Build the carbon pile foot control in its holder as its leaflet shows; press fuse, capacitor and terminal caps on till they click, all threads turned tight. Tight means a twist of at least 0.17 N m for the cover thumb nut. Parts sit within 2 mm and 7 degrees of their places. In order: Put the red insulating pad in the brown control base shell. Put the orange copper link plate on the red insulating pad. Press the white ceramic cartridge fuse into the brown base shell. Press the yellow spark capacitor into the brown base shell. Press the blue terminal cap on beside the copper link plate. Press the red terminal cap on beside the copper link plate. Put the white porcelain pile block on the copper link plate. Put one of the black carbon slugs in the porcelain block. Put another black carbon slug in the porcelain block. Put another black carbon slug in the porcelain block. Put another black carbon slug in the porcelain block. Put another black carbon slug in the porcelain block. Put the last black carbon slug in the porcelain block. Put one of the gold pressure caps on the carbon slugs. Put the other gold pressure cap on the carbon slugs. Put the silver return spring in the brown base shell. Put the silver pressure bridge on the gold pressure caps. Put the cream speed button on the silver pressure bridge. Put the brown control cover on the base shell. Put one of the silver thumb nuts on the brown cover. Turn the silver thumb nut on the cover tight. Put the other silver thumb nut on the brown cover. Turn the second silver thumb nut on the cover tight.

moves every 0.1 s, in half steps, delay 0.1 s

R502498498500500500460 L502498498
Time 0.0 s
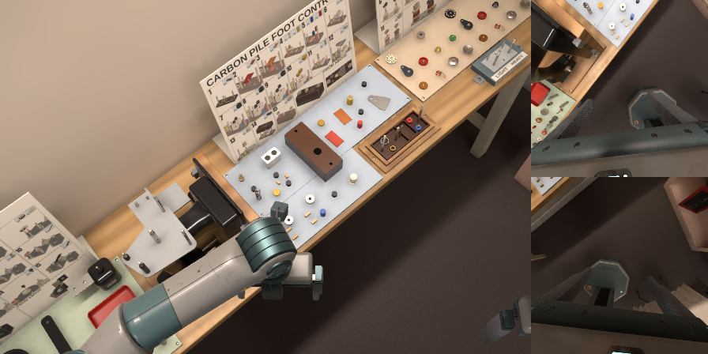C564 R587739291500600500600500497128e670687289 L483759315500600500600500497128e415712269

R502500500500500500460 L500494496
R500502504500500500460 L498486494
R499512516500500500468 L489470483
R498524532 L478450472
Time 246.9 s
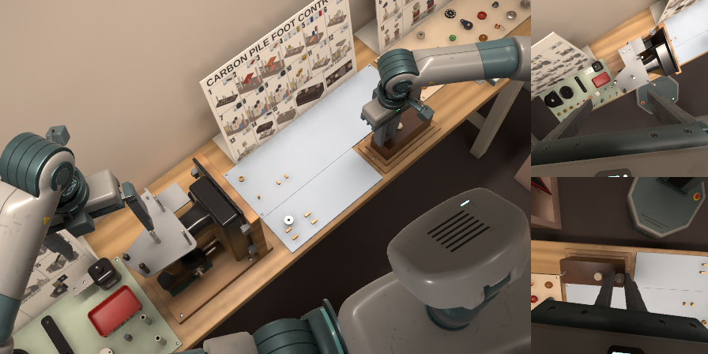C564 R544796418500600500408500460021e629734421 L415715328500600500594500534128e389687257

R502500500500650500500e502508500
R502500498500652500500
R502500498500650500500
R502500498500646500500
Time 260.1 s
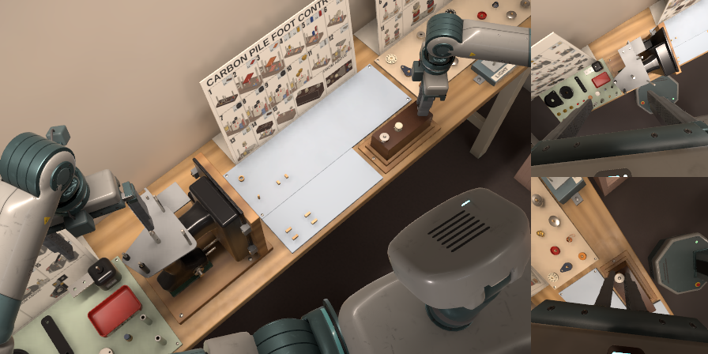C564 R569795438500600500486500401022e650733414 L415715328500600500594500534128e389687257

R502500500500644500500
R502500500500644500500
R502500500500644500500
R502500500500644500500
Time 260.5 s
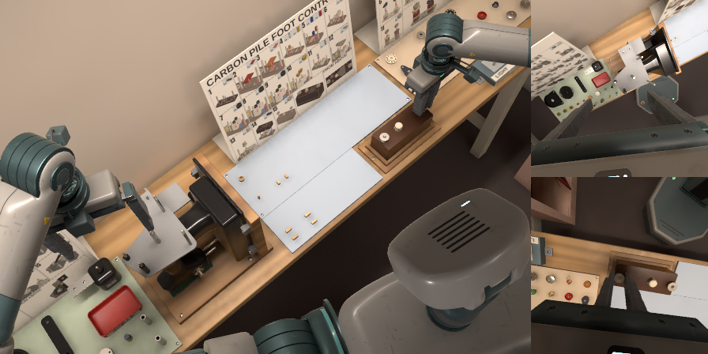C564 R569795438500600500413500450022e650734414 L415715328500600500594500534128e389687257

R502500500500644500500
R502500500500644500500e498506500
R502500500500644500500
R502500500500644500500
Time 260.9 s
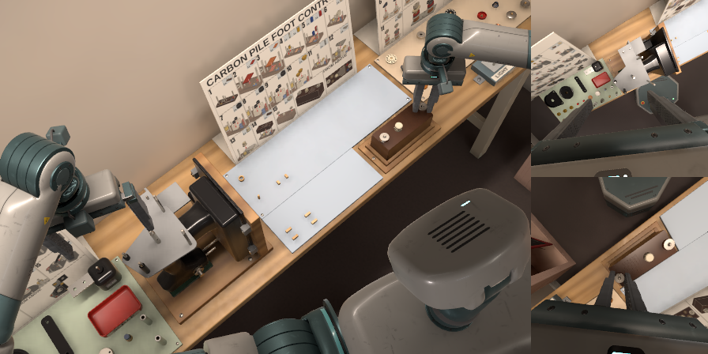C564 R569795438500600500402500518022e650735413 L415715328500600500594500534128e389687257

R502500500500644500500
R502500500500644500500
R502500498500642500500e498506500
R502500498500622500500
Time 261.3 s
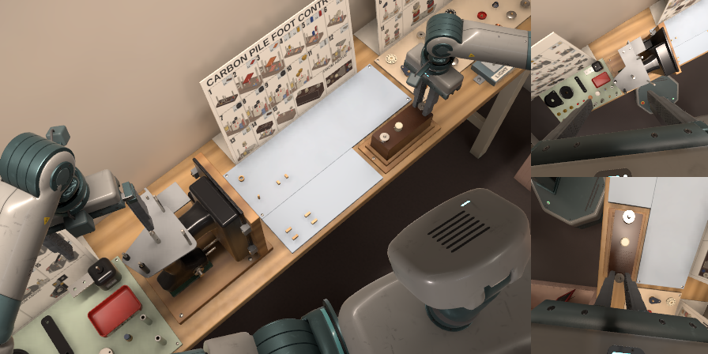C564 R569795438500600500453500588022e650736413 L415715328500600500594500534128e389687257

R502500498500596500500
R502500498500562500500
hold
hold
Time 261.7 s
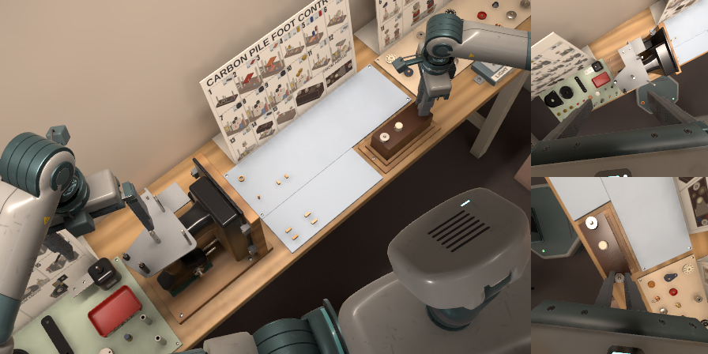C564 R569795438500600500495500600022e650737413 L415715328500600500594500534128e389687257

hold
hold
hold
R502500498500478500510
R502500498500454500508
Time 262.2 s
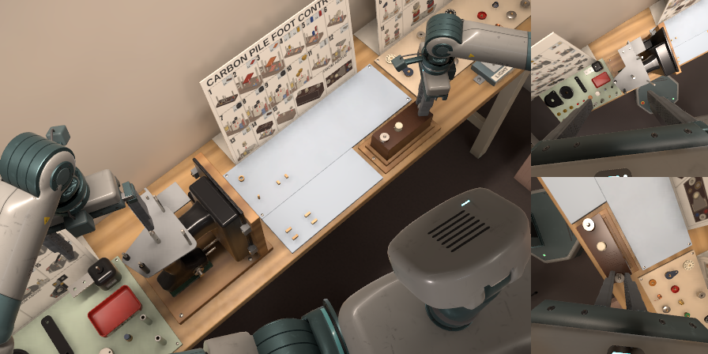C564 R569795438500600500496500600022e650737413 L415715328500600500594500534128e389687257

R502500500500418500500
R500498500500392500500
R500498500500374500500
R500498498500366500500e500490502
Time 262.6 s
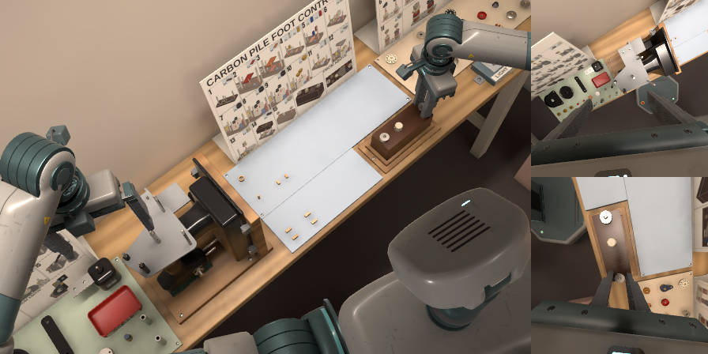C564 R569796438500600500452500588030e649736413 L415715328500600500594500534128e389687257

R502498498500362500500
R502498498500362500500
R502498500500362502500
R502498500500362502500
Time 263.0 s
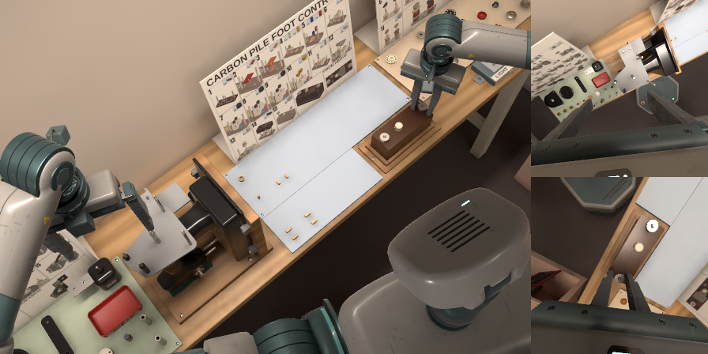C564 R569796438501600500405501530030e650735414 L415715328500600500594500534128e389687257

R502498500500362500500
R502498498500362500500e500488502
R502498498500360500500
R502498498500360500500
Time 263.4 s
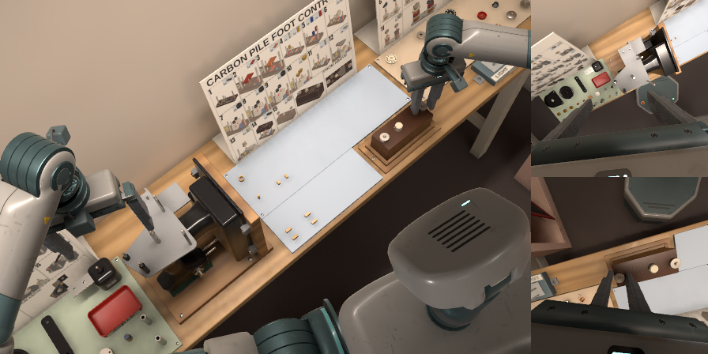C564 R569796438500600500407500464030e650734414 L415715328500600500594500534128e389687257

R502498500500362500500
R502498500500362500500
R502500500500362500500
R500498498498362500500
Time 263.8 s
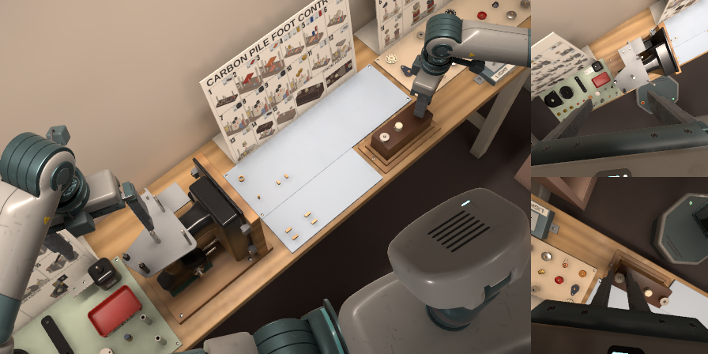C564 R569796438500600500468500405030e650733414 L415715328500600500594500534128e389687257

R500498498498362500500e500488502
R500498498500360502500
R502498498500360502500
R502498498500360500500
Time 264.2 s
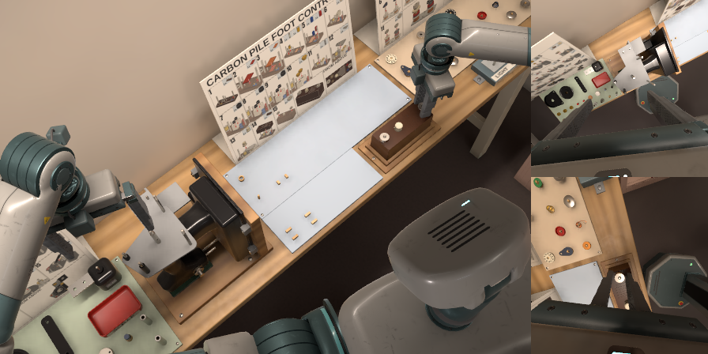C564 R568796438500600500544500410030e650731414 L415715328500600500594500534128e389687257

R502498500500362500500
R502498500500362500500
R502498498500362500500
R502498498500362500500
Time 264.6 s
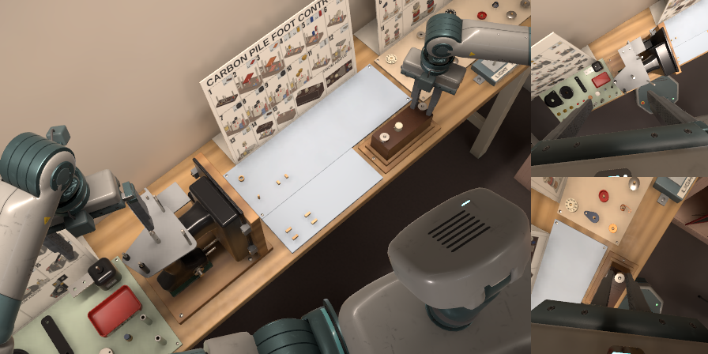C564 R569796438500600500591500458030e650731414 L415715328500600500594500534128e389687257

R502498498500362500500e496494502
R502500500500362500500
R502500500500362500500
R502500498500364500500
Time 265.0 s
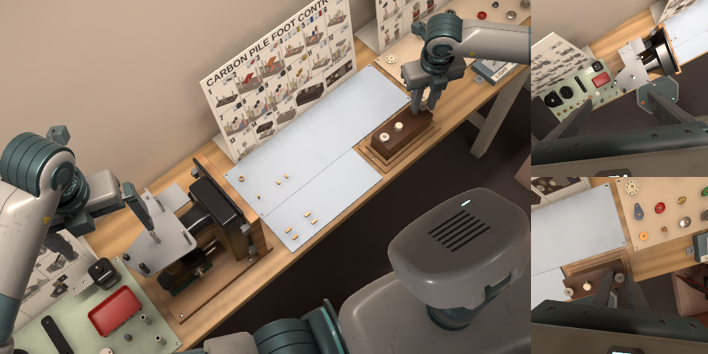C564 R569796438500600500591500542030e650730414 L415715328500600500594500534128e389687257

R502498498500382500500
R502498498500406500500e496494502
R502498500500442500500
R502498500500470500500
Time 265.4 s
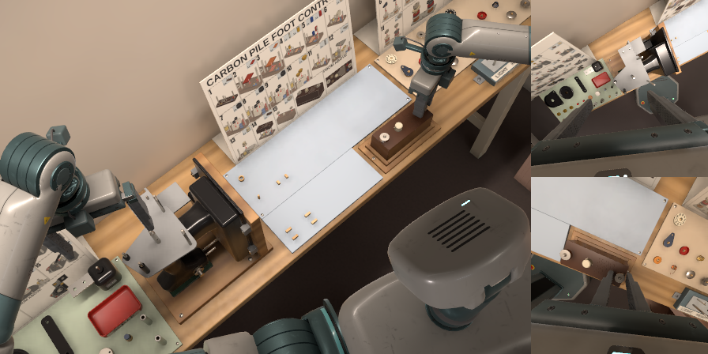C564 R569796438500600500548500588030e650729414 L415715328500600500594500534128e389687257

hold
hold
hold
hold
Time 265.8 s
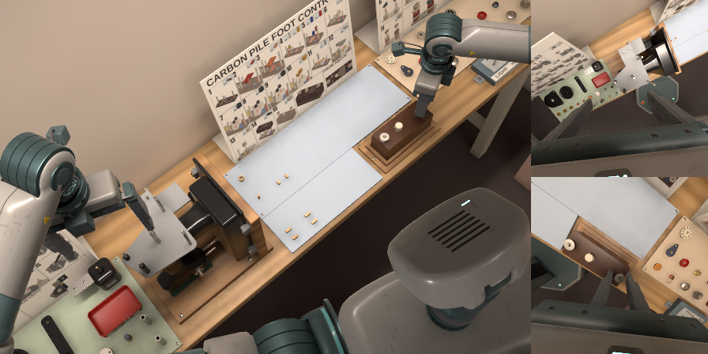C564 R569796438500600500541500591030e650729414 L415715328500600500594500534128e389687257

R502498498500522500470
R502498498500546500500
R502498498500580500500
R502498498500608500500
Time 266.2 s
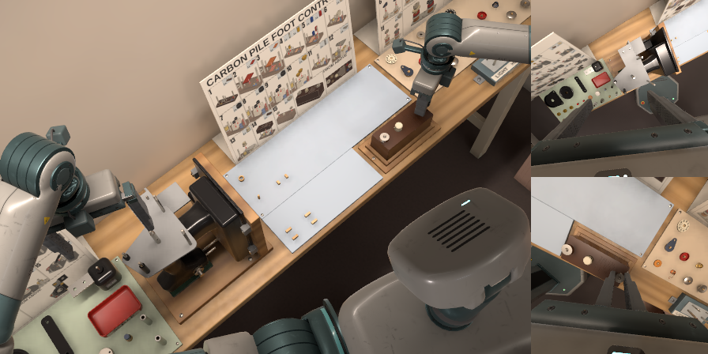C564 R569796438500600499559500581021e650729414 L415715328500600500594500534128e389687257

R502498498500626500500e500502500
R500498498500634500500
R500498498500638500500
R500500500500640500500
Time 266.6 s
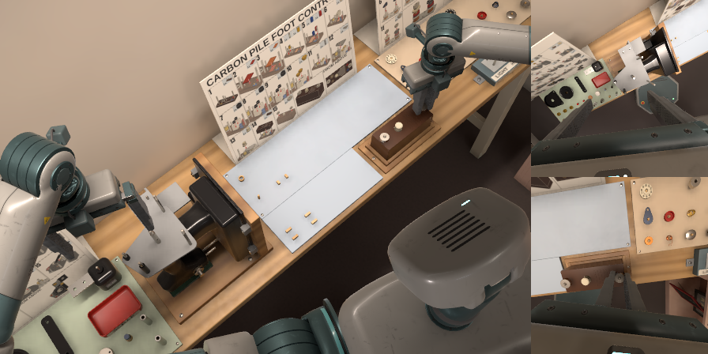C564 R569796438500600499598500522021e650730414 L415715328500600500594500534128e389687257

R502500500500640500500
R502500498500638500500
R502500498500638500500e494500502
R502500498500638498500
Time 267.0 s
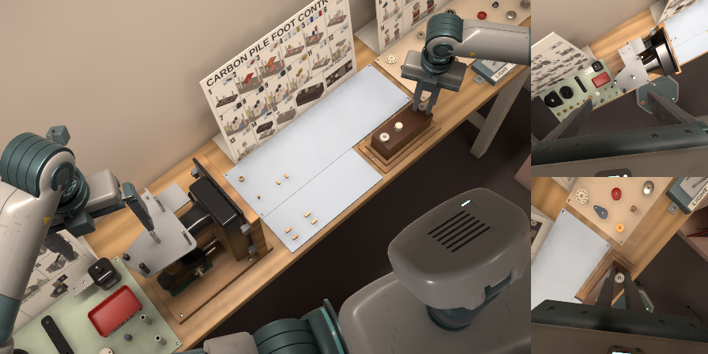C564 R569796438500600500585500447021e650731414 L415715328500600500594500534128e389687257

R502500498500638498500
R502500498500640500500
R502500498500640500500
R502500498500640500500
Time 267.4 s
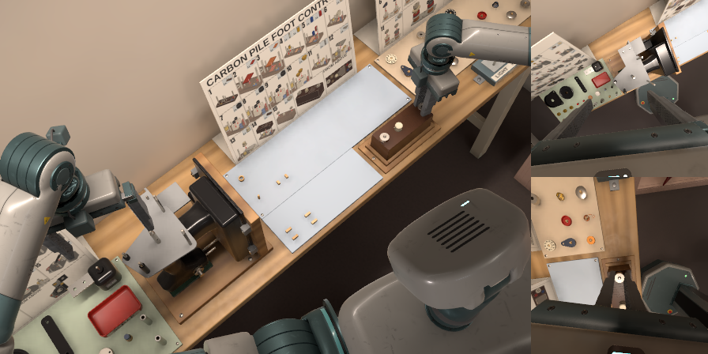C564 R569796438500600500532500405020e650731414 L415715328500600500594500534128e389687257

R502500498500638500500
R502500498500638500500
R502500498500638500500e498504500
R502500498500638500500
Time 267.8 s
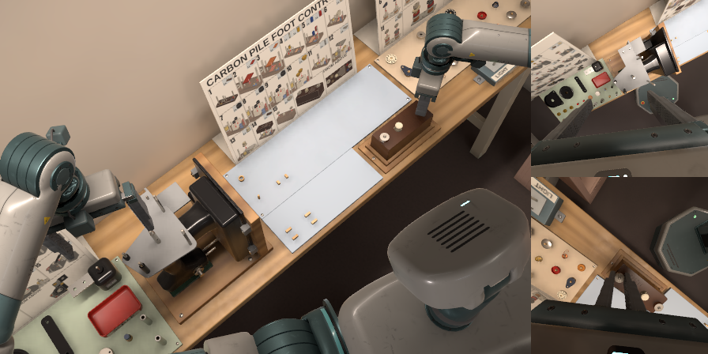C564 R569796438500600500448500414020e650733414 L415715328500600500594500534128e389687257

R502500498500638500500
R502500498500640500500
R502500498500640500500
R502500498500640500500
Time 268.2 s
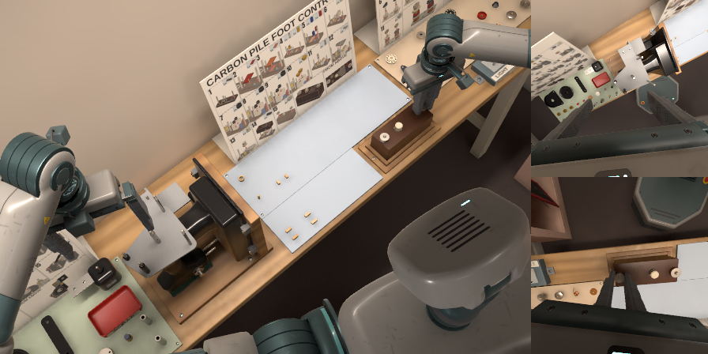C564 R569796438500600500403500475020e650734413 L415715328500600500594500534128e389687257

R502500498500638500500e494502502
R502500498500638500500
R502500498500638500500
R502500498500638500500
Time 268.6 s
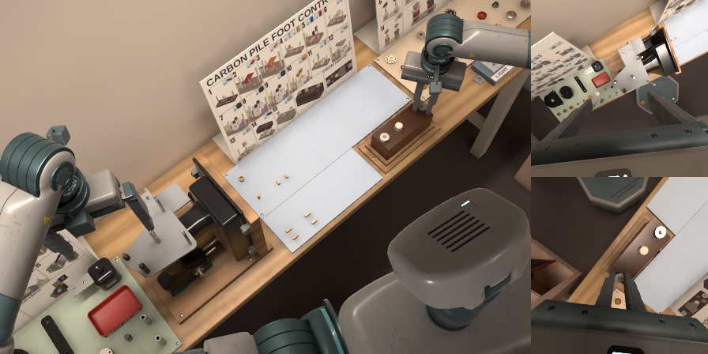C564 R569796438500600500409500541020e650735413 L415715328500600500594500534128e389687257

R502500498500638500500
R502500498500636500500
R500500498500618500500
R500500498500594500500
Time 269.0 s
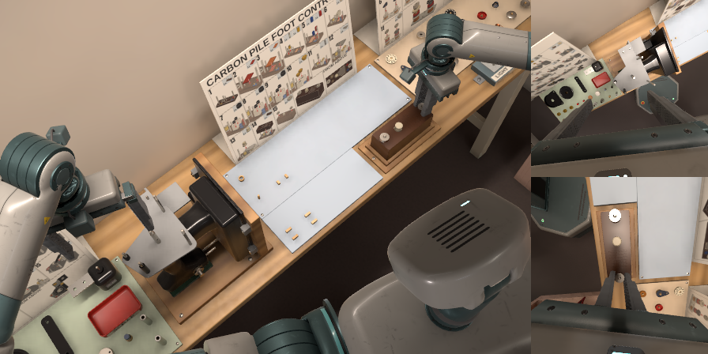C564 R569796438500600500470500596020e650737413 L415715328500600500594500534128e389687257

R500500498500560500500
hold
hold
hold
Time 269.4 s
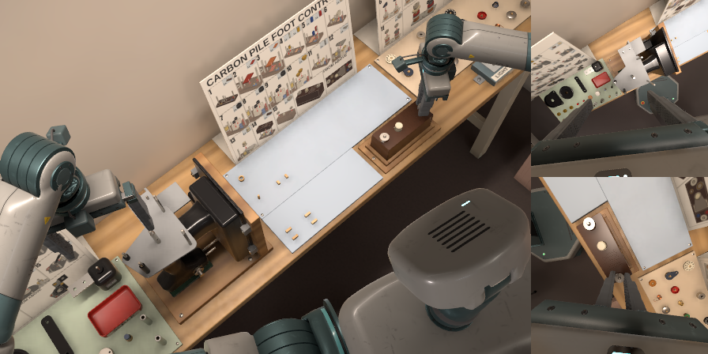C564 R569796438500600500496500600020e650738413 L415715328500600500594500534128e389687257

hold
hold
R502500498500478500510
R502500498500452500500
R502500500500418500500e498490502
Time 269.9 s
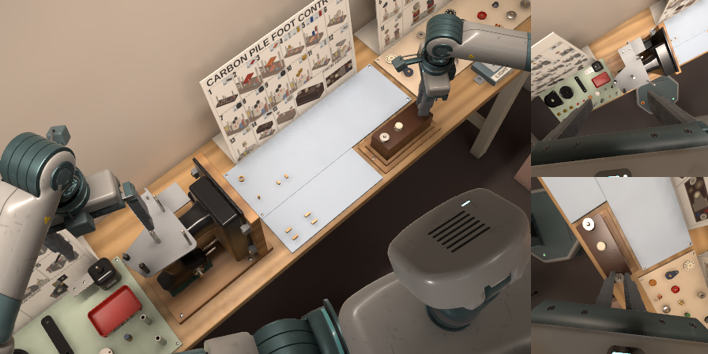C564 R569796438500600500491500600031e649738413 L415715328500600500594500534128e389687257

R502498500500392500500
R502496500500374500500
R502498498500366500500
R502498498500362500500
